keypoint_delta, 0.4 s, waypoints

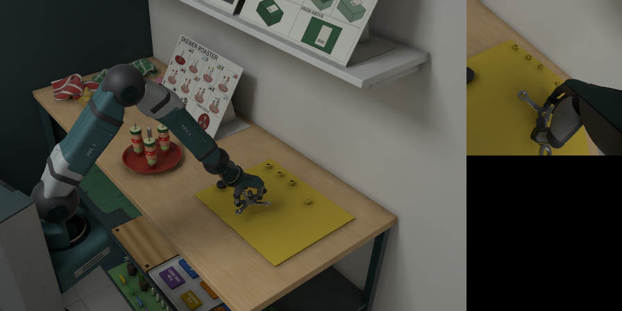R 51 1034 1221, 0 100 0, 91 0 41, 13, tips 18 27 106, 17 66 108, 7 44 66. Base. Camera 1081, 0 57 82, 100 0 0

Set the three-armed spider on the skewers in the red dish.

R439447553511499505485499499t500503498i501494497m500501497 B500500500
